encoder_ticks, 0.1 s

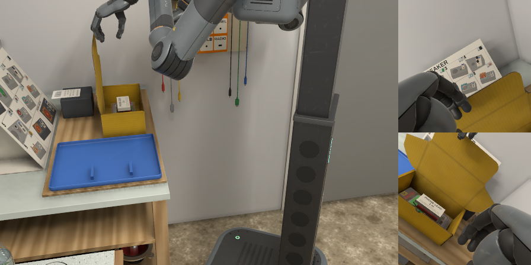R joints -9 32 -19 133 27 -73 3, 446 -174 1042, 0 1 -100, 85 52 1, 36, tips 16 21 124, 26 73 125, 6 73 124, -15 73 121. L joints 28 17 -44 112 -6 -104 83, 554 54 1132, 13 -12 -98, -85 -53 -5, 36, tips 17 -21 123, 26 -73 124, 6 -73 124, -15 -73 121. Torso joints 848. Base. Camera -192 1213 1490, 31 -82 -47, -94 -35 -1
1950,2412,1827,3562,2351,1218,2088,36,16,21,124,26,73,125,6,73,124,-15,73,121,2371,2245,1551,3318,1977,867,2991,36,17,-21,123,26,-73,124,6,-73,124,-15,-73,121,848,0,0,2048

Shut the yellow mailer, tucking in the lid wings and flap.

1950,2412,1826,3562,2351,1218,2088,36,17,21,124,25,73,125,6,73,125,-15,74,121,2363,2276,1609,3328,2002,919,2968,36,17,-20,123,26,-73,124,6,-72,124,-15,-74,121,848,0,0,2048
